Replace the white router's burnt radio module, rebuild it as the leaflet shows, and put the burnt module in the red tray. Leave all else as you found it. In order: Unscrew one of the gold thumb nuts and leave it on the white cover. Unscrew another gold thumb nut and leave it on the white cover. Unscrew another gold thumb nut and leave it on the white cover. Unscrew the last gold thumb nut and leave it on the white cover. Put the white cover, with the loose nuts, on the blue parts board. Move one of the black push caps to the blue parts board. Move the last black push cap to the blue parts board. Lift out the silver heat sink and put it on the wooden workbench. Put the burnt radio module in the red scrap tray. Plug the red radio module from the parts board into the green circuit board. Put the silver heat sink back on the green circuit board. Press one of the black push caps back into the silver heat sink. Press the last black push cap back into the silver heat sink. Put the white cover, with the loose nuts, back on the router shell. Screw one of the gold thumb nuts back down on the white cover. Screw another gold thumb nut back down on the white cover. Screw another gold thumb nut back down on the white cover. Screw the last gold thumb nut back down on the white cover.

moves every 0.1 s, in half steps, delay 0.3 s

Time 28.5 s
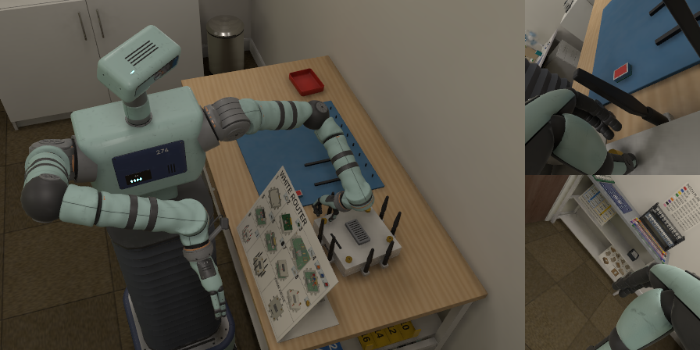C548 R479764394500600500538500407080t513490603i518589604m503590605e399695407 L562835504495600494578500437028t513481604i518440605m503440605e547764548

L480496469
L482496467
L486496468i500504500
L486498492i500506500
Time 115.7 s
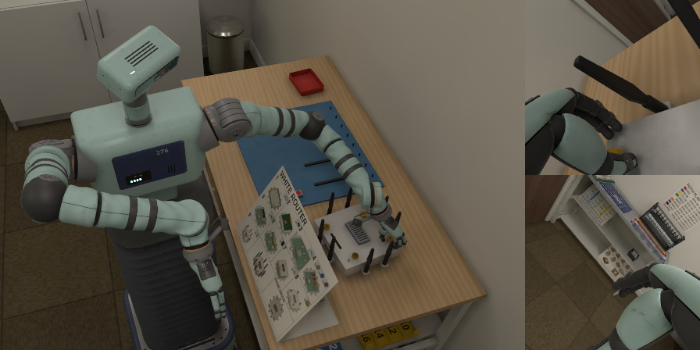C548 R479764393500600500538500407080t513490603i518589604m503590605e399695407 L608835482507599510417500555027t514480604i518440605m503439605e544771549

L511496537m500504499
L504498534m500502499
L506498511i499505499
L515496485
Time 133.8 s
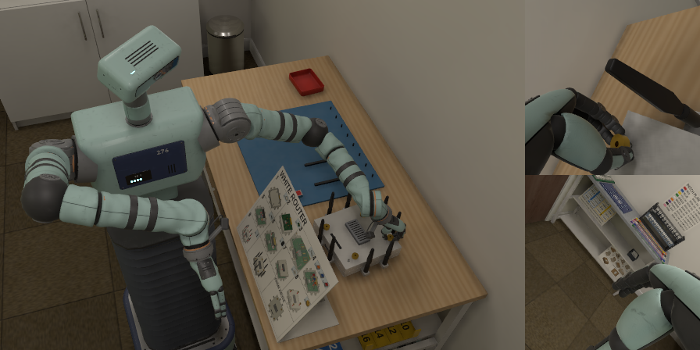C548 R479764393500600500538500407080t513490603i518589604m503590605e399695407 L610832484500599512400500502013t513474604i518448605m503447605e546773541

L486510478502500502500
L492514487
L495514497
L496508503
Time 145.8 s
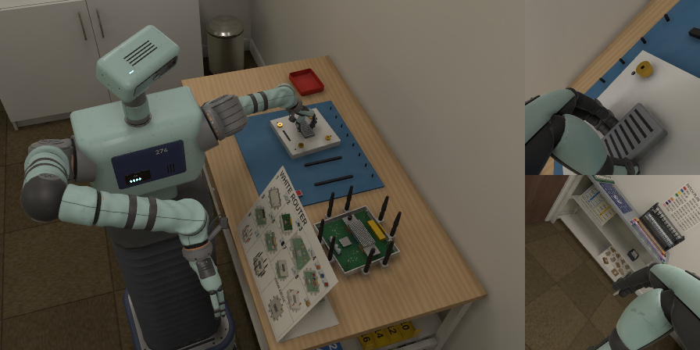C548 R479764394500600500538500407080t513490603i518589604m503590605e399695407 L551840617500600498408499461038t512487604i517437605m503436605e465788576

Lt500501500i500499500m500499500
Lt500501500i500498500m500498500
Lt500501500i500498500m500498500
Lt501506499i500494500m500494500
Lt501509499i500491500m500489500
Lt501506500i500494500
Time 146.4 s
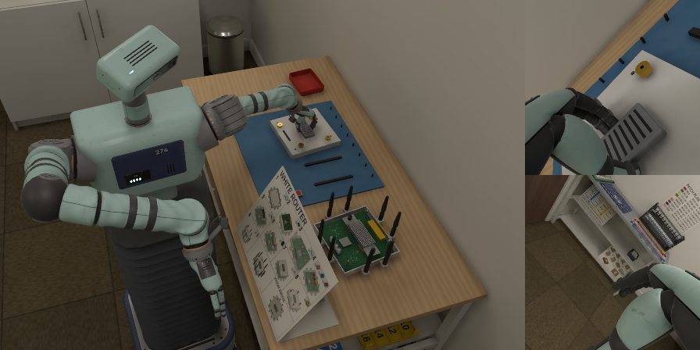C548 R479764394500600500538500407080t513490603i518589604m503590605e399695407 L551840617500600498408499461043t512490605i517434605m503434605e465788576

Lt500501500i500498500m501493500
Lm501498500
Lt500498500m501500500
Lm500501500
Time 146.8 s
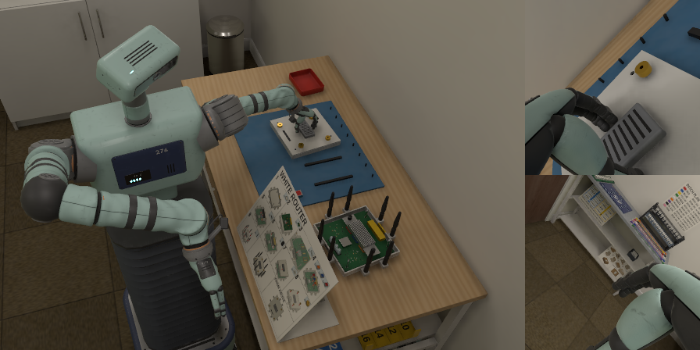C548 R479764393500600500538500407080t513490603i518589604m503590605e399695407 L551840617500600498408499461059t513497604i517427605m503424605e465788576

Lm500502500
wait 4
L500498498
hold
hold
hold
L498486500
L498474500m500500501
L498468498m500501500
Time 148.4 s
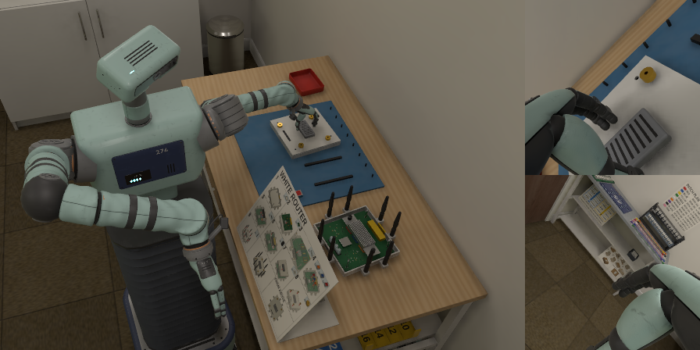C548 R479764394500600500538500407080t513490603i518589604m503590605e399695407 L551835617500600498408499461056t512495604i517427605m504425605e464786577

hold
L498498498
Lt500501501i500497501m500504499
Lt500506501i498492501m500518492
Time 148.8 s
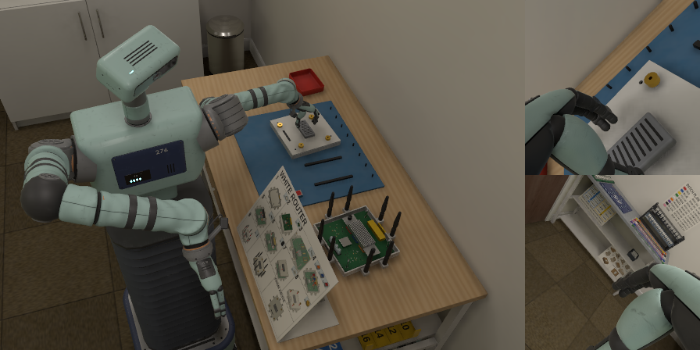C548 R479764394500600500538500407080t513490603i518589604m503590605e399695407 L552834617500600498408499461055t512495604i517427605m504427605e464785577

Lt500512500i496488499m501533474
Lt500513499i496488498m501530467
Lt500510498m502517468
hold
hold
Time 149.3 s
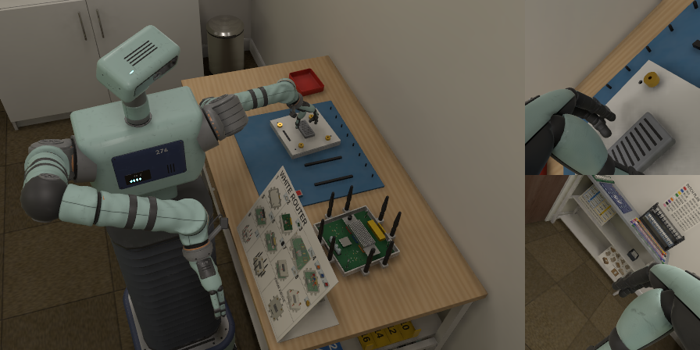C548 R479764393500600500538500407080t513490603i518589604m503590605e399695407 L551834617500600498408499461056t512503605i515417605m504453589e464786577

Lm500501497
L498494498t501493501i500502501
L499482496t501490499i500508501m500500499
L502466489t500487494i499511497
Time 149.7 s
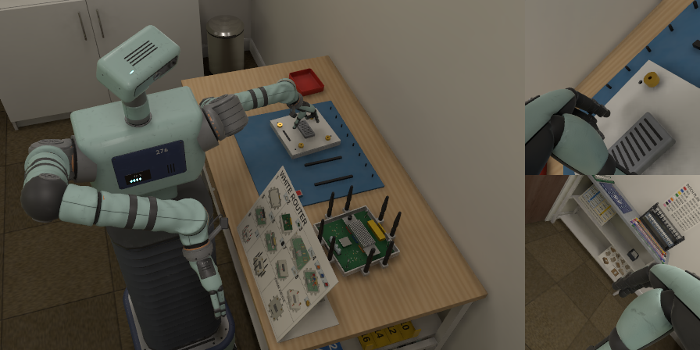C548 R479764394500600500538500407080t513490603i518589604m503590605e399695407 L551834617500600498408499461061t512511603i513411604m505463564e464786577

L508448468t500487488i500512492e494492503
L514438444500498500500t500489488i500512486
L520444423500496500500t500489492i500510490
L526454410500496502500t501490496i501510494
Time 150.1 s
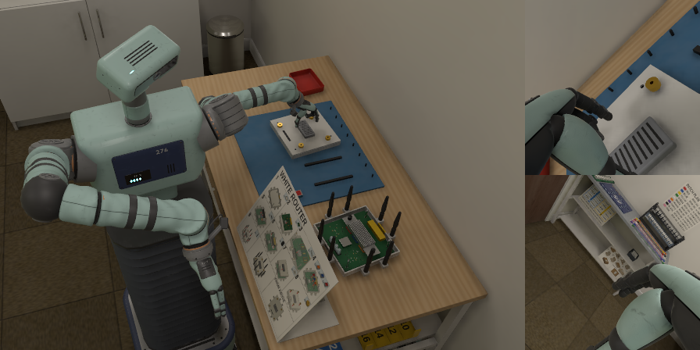C548 R479764394500600500538500407080t513490603i518589604m503590605e399695407 L552829615500600498408499461043t513498601i513422604m505463563e463784578

L527460403500496502500t501492499i501510499e520508500
L526462401500496502500t501496500i501505500e528512499
L528464401500498502500t500499500i500504500e537510501
L528466401500498502500i500502500e547508503
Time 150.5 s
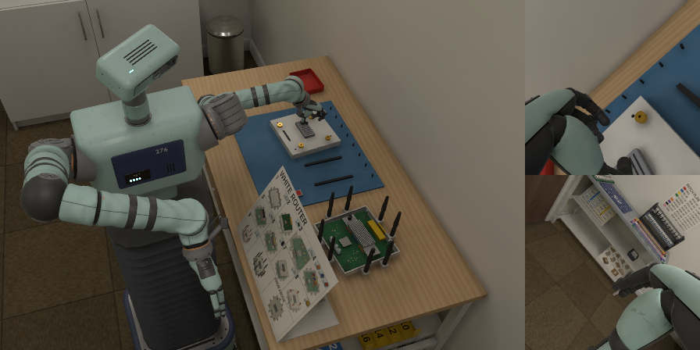C548 R479764393500600500538500407080t513490603i518589604m503590605e399695407 L557818598499600499409499458023t514485591i513436592m505463563e464784578

L526468401500496502500t500499500e557510501
L526472399500496502500e567512498
L528476399501496504500t500496498i501505498m500500499e576512494
L528480399t500498500i500500499m500500499e585514484
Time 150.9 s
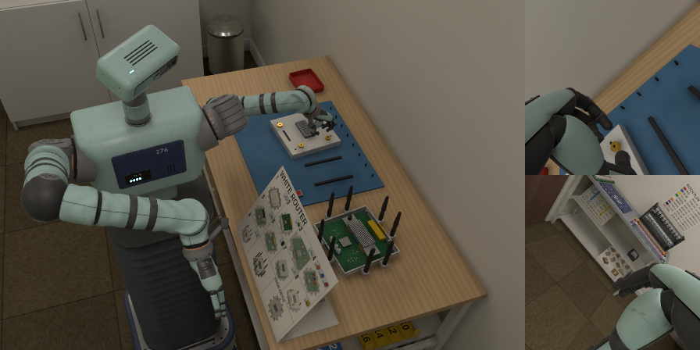C548 R479764393500600500538500407080t513490603i518589604m503590605e399695407 L563811576498600500411499455018t514482591i514441592m505463563e474787578

L528484399500496502500t500499500i500499500m499500500
L527488397500496502500m500500501
L527492397500496502500
L528498399500496502500
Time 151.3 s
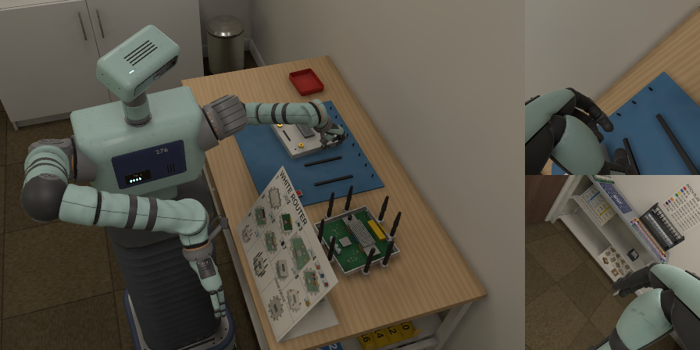C548 R479764393500600500538500407080t513490603i518589604m503590605e399695407 L569807554497600501412497453014t514479590i514443591m505463562e492790575

L526508401500496502500
L522516410
L516516434500498502500
L509510460
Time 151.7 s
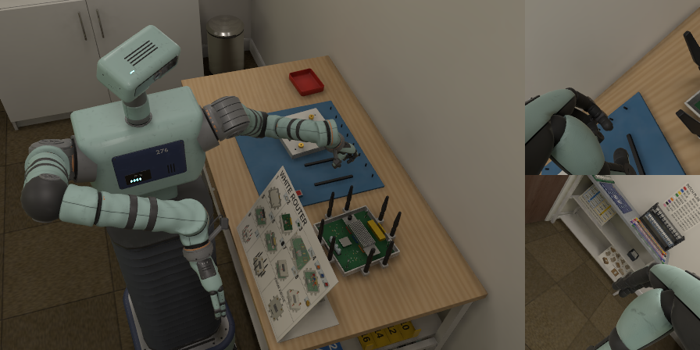C548 R479764393500600500538500407080t513490603i518589604m503590605e399695407 L576807531495600501414497450015t514480591i514442591m505463563e511794563

L501504482
hold
hold
hold
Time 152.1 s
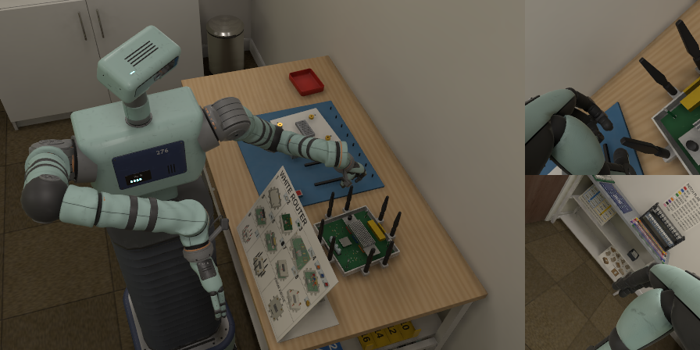C548 R479764393500600500538500407080t513490603i518589604m503590605e399695407 L580810518494600502415496448015t514480591i514442591m505463563e516797556

hold
hold
L501508494
L503524485500498500500
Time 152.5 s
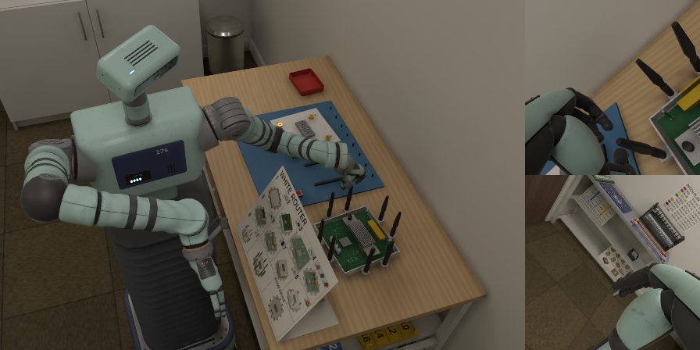C548 R479764393500600500538500407080t513490603i518589604m503590605e399695407 L580811518494600502414496448015t514480591i514442591m505463563e516797556

L505546473
L506568466
L505580475500498500500e502498500
L501580486e499496506
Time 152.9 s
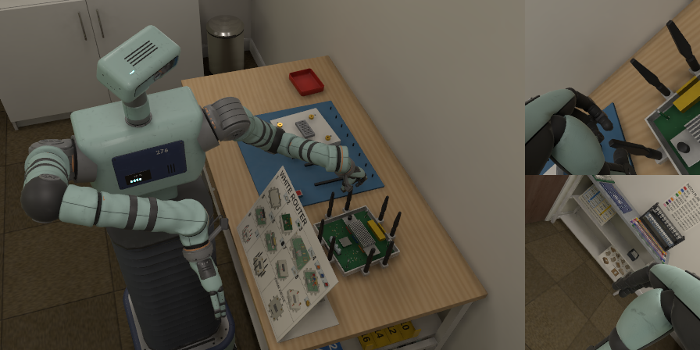C548 R479764393500600500538500407080t513490603i518589604m503590605e399695407 L581815515494600502415495448015t514480591i514442591m505463563e517797554

L499562494
L498538500
L496516503
L496502501
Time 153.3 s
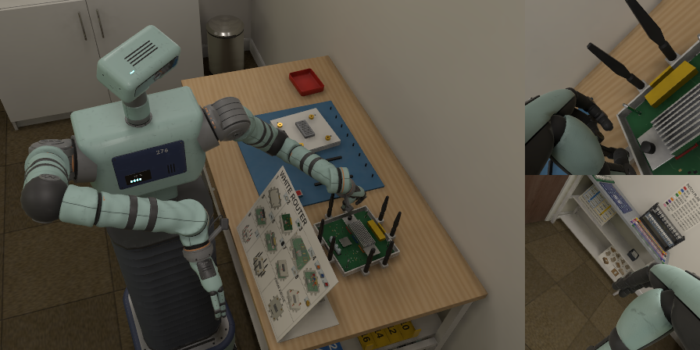C548 R479764393500600500538500407080t513490603i518589604m503590605e399695407 L582834510493600502415495447015t514480591i514442591m505463563e517797554

hold
hold
L498510502
L498524502498502500500
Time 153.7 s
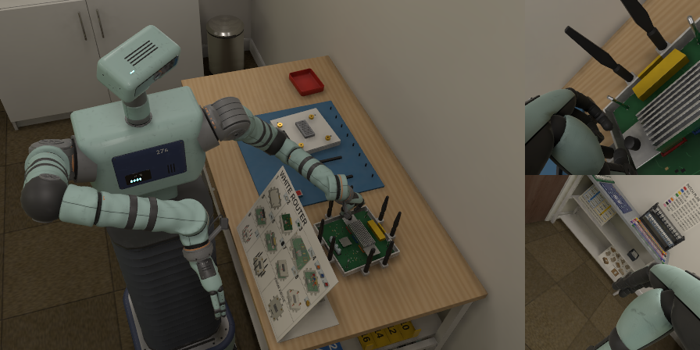C548 R479764393500600500538500407080t513490603i518589604m503590605e399695407 L582836510493600502415495447015t514480591i514442591m505463563e516797554

L498530502
L496528501
L496516501
hold
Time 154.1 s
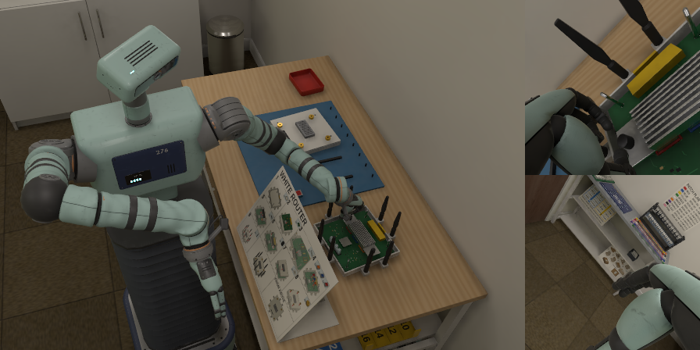C548 R479764393500600500538500407080t513490603i518589604m503590605e399695407 L582842511493600501415495448015t514480591i514442591m505463563e516797555

hold
hold
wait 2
L498496502
hold
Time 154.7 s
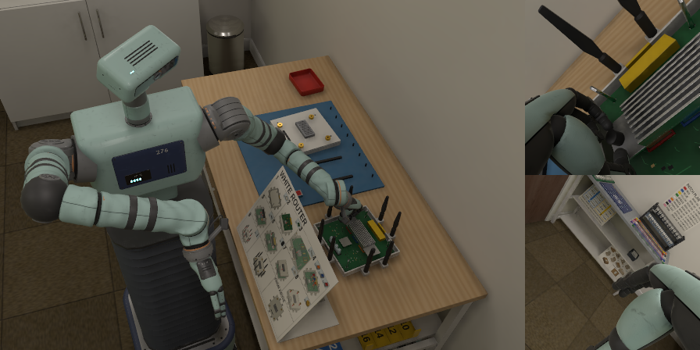C548 R479764393500600500538500407080t513490603i518589604m503590605e399695407 L582844511493600501415495448015t514480591i514442591m505463563e515798555

hold
Lt500497500i500502500
Lt501495500i501505500
hold
Li500505500
Li500505500
Lt500499500i500505500
Lt500498500i501505500
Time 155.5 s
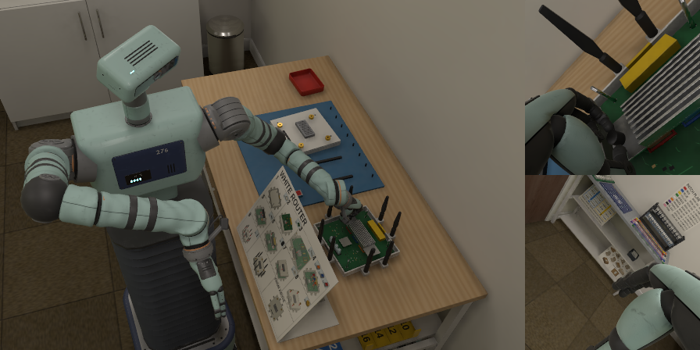C548 R479764393500600500538500407080t513490603i518589604m503590605e399695407 L582844511493600501415495448008t515475591i515446591m505463563e515798555

Lt500497500i500499500
Lt500501500i500501500
Lt500494497i501508496m500500498
Lt501486492i503515491m500500497
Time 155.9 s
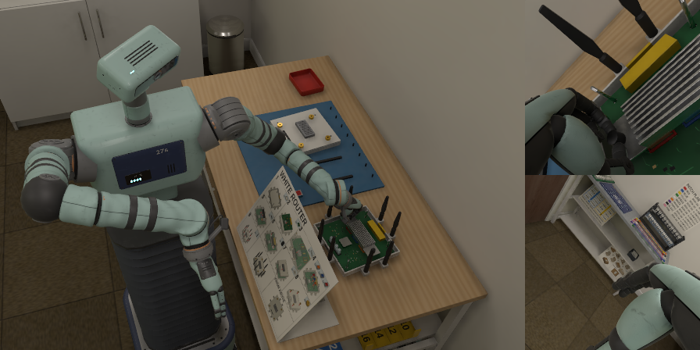C548 R479764393500600500538500407080t513490603i518589604m503590605e399695407 L582844511493600501415495448005t515474591i515449592m505463563e515798555

Lt502480488i504518487
Lm500500497
L496492501i504519487m500500497
Lt503480488
L498492500m500500497
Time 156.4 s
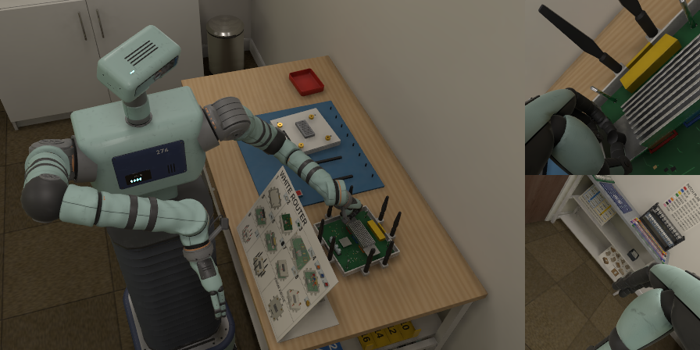C548 R479764393500600500538500407080t513490603i518589604m503590605e399695407 L582844511493600501415495448003t514472590i515451591m505463560e515798555

Li504519486
hold
Lm500500498
Lm499504503
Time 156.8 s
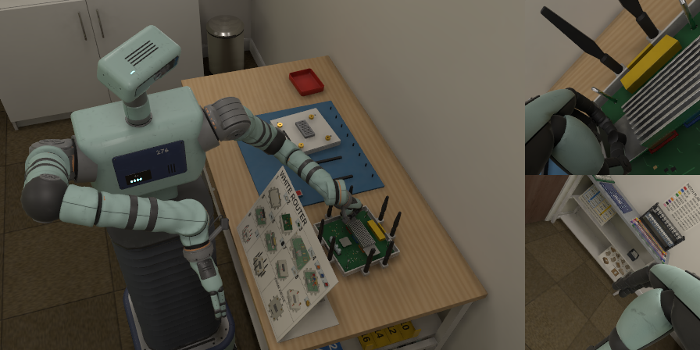C548 R479764393500600500538500407080t513490603i518589604m503590605e399695407 L582843511493600501415495448002t514472590i515451592m506463556e515798555

Lm499501507
Lm499498510
Lm500498510
Lm500499508
Lm500501506
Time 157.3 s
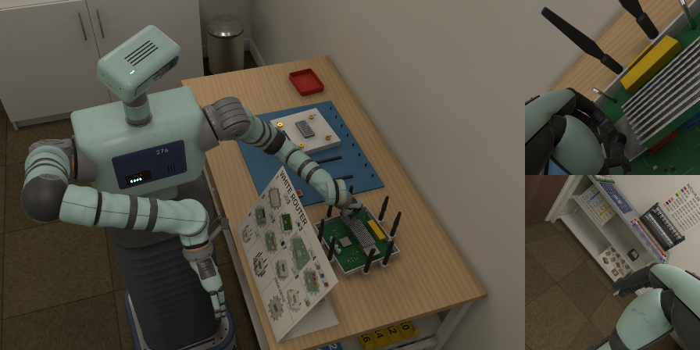C548 R479764393500600500538500407080t513490603i518589604m503590605e399695407 L582843511493600501415495448001t514472590i515451592m505465562e515798555

Lm500501506
Lm500501505
hold
hold
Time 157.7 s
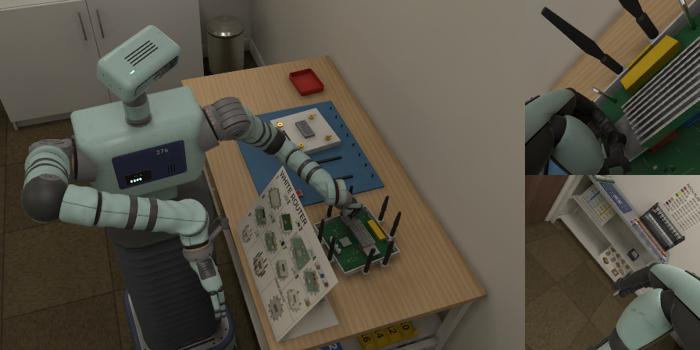C548 R479764393500600500538500407080t513490603i518589604m503590605e399695407 L582843511493600501415495448001t514472590i515451592m505465571e515798555

Lm500501505
Lm500500506
Lm500500506
Lm500500506
Lm500500506
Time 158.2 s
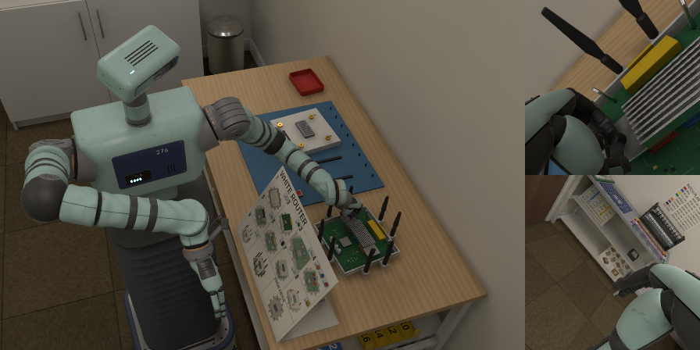C548 R479764393500600500538500407080t513490603i518589604m503590605e399695407 L582843511493600501415495448001t514472590i515451592m505466578e515798555

Lm500499506
Lm499499506
hold
Lm500498506
Lm500498506
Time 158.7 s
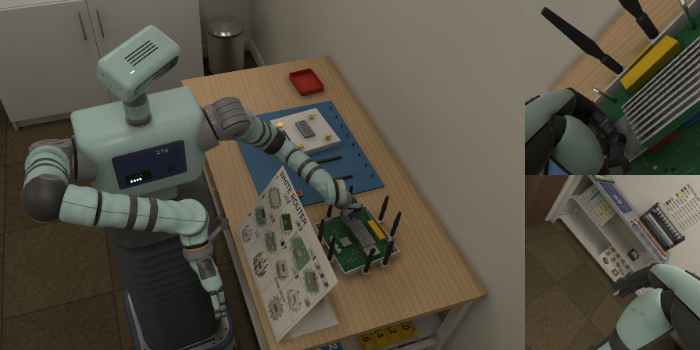C548 R479764393500600500538500407080t513490603i518589604m503590605e399695407 L582843511493600501415495448000t514472591i515451592m505466585e515798555

Lm500497506
Lm499497506
Lm500497505
Lm500497505
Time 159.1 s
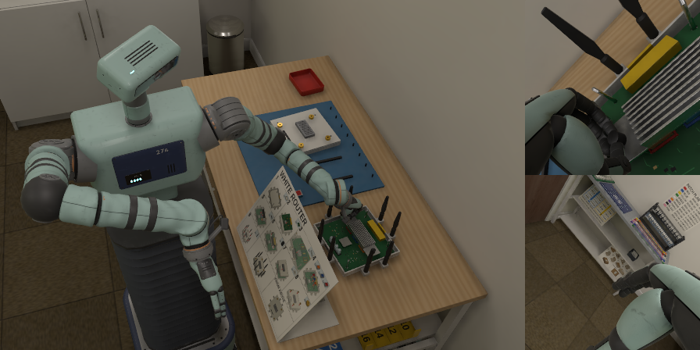C548 R479764393500600500538500407080t513490603i518589604m503590605e399695407 L582843511493600501415495448002t513472590i515451592m504465592e515798555

Lm500496505
Li502513491m500495506
Li502512493m500495506
Lt505486488m500494506
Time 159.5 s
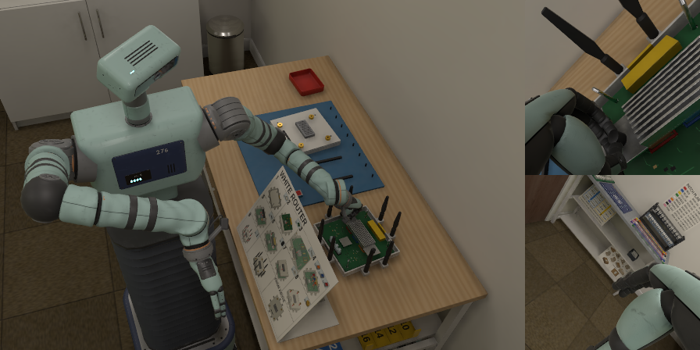C548 R479764393500600500538500407080t513490603i518589604m503590605e399695407 L582843511493600501415495448000t512469591i516452592m504463597e515798555

hold
L498502498m499496502
Lm499495502
Lm498493503
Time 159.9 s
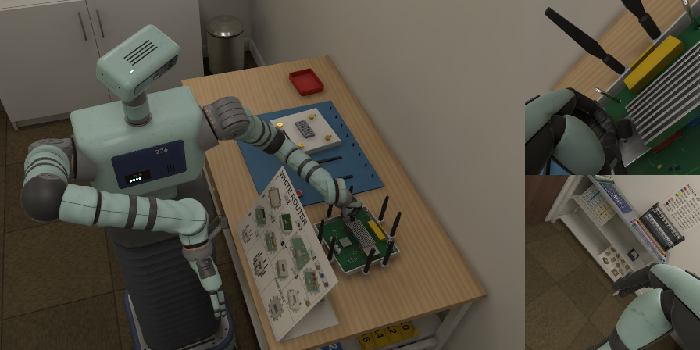C548 R479764393500600500538500407080t513490603i518589604m503590605e399695407 L582842511493600501415495448000t514461585i517455591m504462600e516797555

Lm499491505
Lm499489507
Lm500490507
Lm501490507
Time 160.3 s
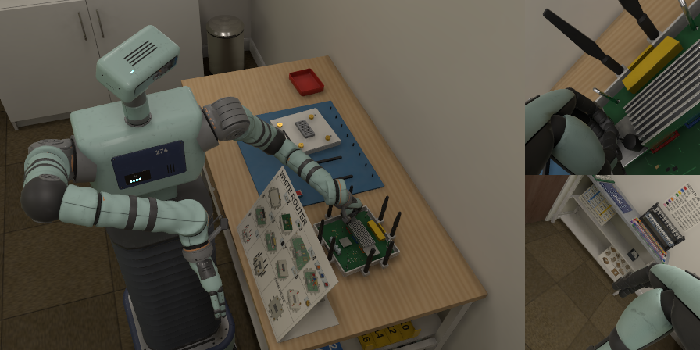C548 R479764393500600500538500407080t513490603i518589604m503590605e399695407 L582843511493600501415495448000t514462585i516455591m504461599e516798555

Lt502497499i500500501m501502493
Lt500508505i499495501m501503463
Lt500512505i499491501m500500458
Lt499513505m501497474
Lt499513505i499495500m501499495
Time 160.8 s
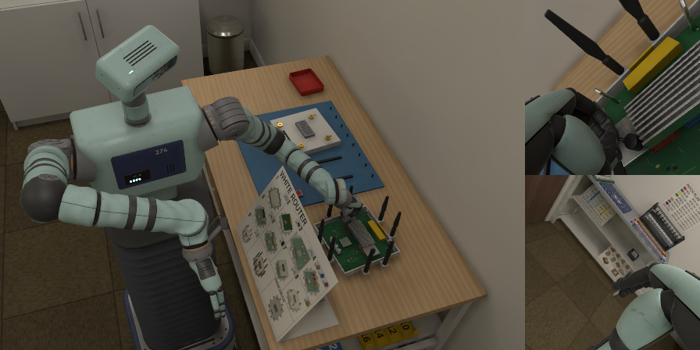C548 R479764393500600500538500407080t513490603i518589604m503590605e399695407 L582843511493600501415495448000t514462586i517453592m504464588e516798555

Lt499509503m501501500
Lt501503500m500502501
Li499500500
Lt501499500
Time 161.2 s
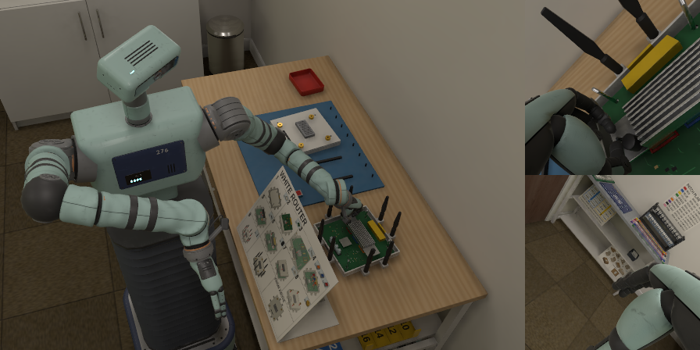C548 R479764393500600500538500407080t513490603i518589604m503590605e399695407 L582843511493600501415495448009t514475591i515446592m505462562e515798555

Lt500499500
hold
hold
Lt500495500i501505500
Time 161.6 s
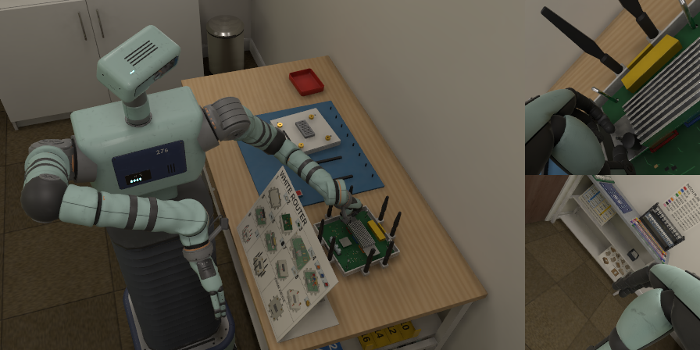C548 R479764393500600500538500407080t513490603i518589604m503590605e399695407 L582843511493600501415495448009t515476591i514445592m505464562e515798555

hold
Li501505500
Li500506500
Li500505500
Lt500499500i500506500
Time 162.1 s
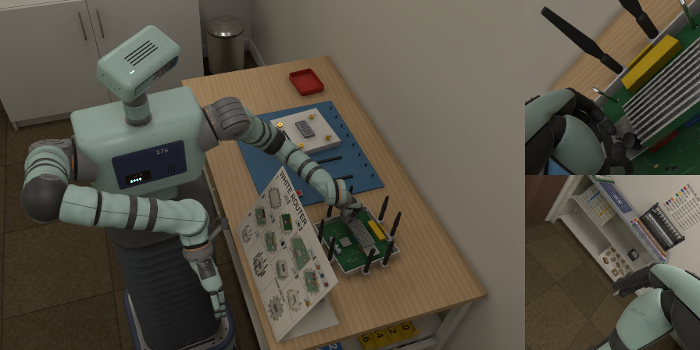C548 R479764393500600500538500407080t513490603i518589604m503590605e399695407 L582843511493600501415495448003t515472591i515450592m505464562e515798555

Lt500497500i501505499
Lt500496499i500502499
Lt500495499i500500499
Lt500496500
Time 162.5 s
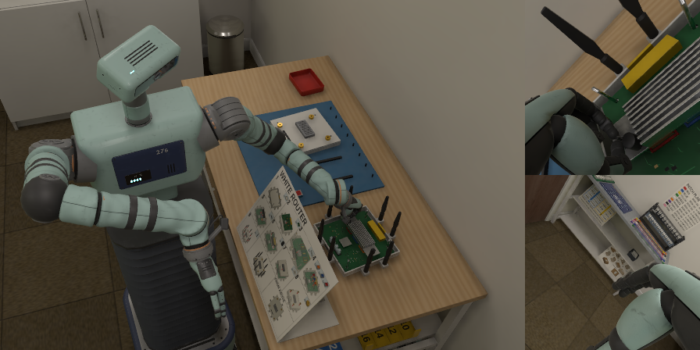C548 R479764393500600500538500407080t513490603i518589604m503590605e399695407 L582843511493600501415495448000t515471591i516455593m505464562e515798555

Lt500500499i500503498
Lt501498498i501506497m500500498
Lm500500497
Lt500499500i500502499m500500499
Lt500500501i500499501m500500502
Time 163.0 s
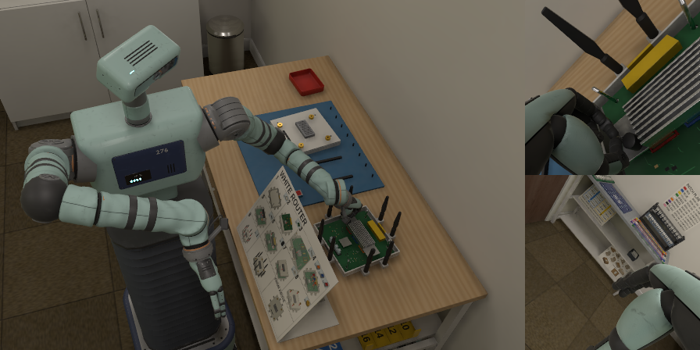C548 R479764393500600500538500407080t513490603i518589604m503590605e399695407 L582843511493600501415495448000t514468590i516456592m505464562e515798555

Lt500501501i500497501m500500502
Lt500502500i500497500
Lt500503500i500497499
Lt500503500i499497500
Lt500508501i499491500
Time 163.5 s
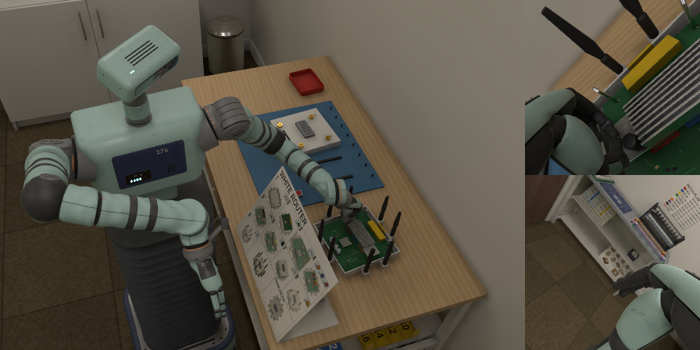C548 R479764393500600500538500407080t513490603i518589604m503590605e399695407 L582843511493600501415495448000t514468591i516454592m505464562e515798555

Lt499509500i498489500
hold
hold
Lt500502500
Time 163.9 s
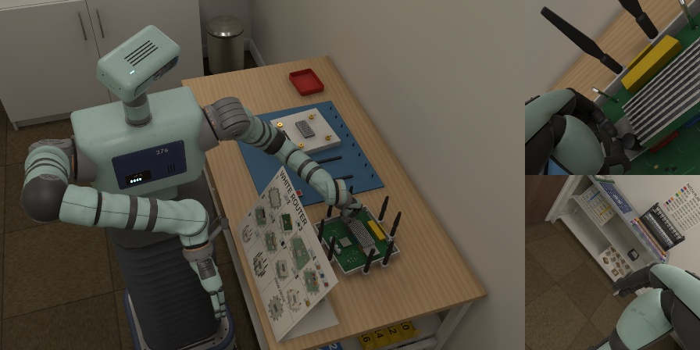C548 R479764393500600500538500407080t513490603i518589604m503590605e399695407 L582843511493600501415495448006t514474591i515448592m505464562e515798555

hold
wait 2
L498482500
L498466500
L498462500e506496501
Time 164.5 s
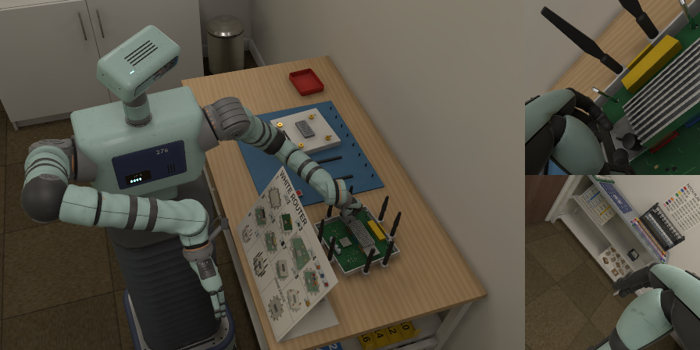C548 R479764393500600500538500407080t513490603i518589604m503590605e399695407 L582843511493600501415495448015t514480591i514441592m505464562e515798555

L496466503e506496501
L498476502e504498499
Le504500497
hold
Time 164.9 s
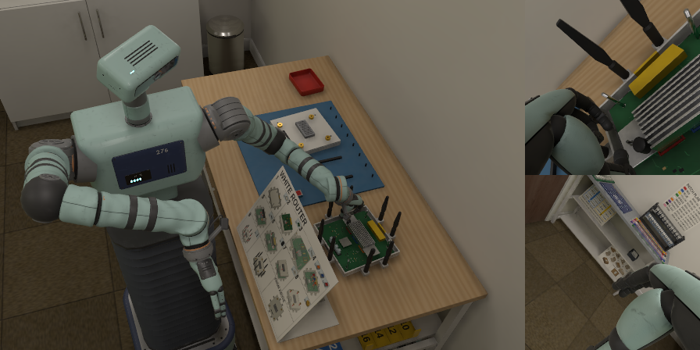C548 R479764393500600500538500407080t513490603i518589604m503590605e399695407 L582836511493600501415495448015t514480591i514441592m505464562e516797555

hold
L495504493500502500500
L491512483500504500500
L490520479500506500500
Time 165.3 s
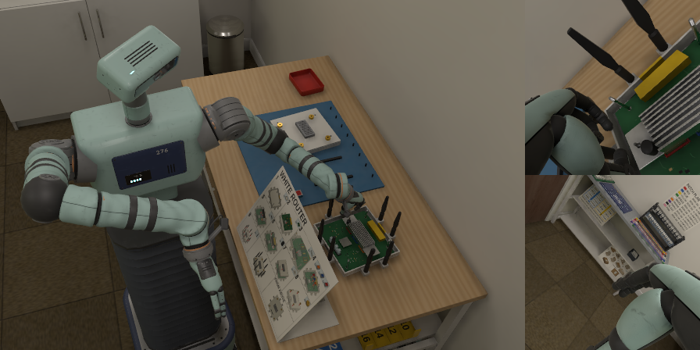C548 R479764393500600500538500407080t513490603i518589604m503590605e399695407 L582836511493600501415495448015t514480591i514441592m505464562e516797555

L490528481502508500500
L494526489
L495520497
L496510503
